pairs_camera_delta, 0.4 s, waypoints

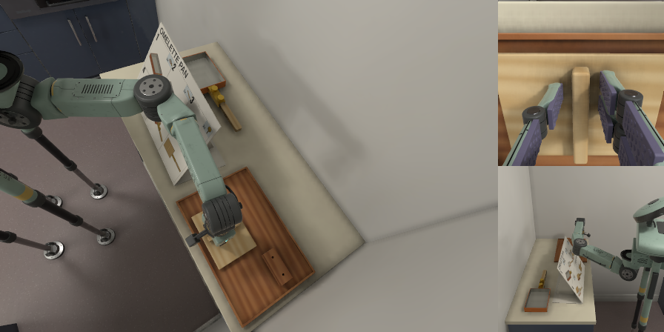R -98 204 759, -17 43 89, -52 -80 29, 36. Base. Camera 824, 17 -43 -89

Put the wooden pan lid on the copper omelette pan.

position x=+0 y=+1 z=+2 rotation rx=-0.1 ry=+0.0 rz=+0.0 grip=-36 | base forward=+0 left=+0 turn_left=+0.0
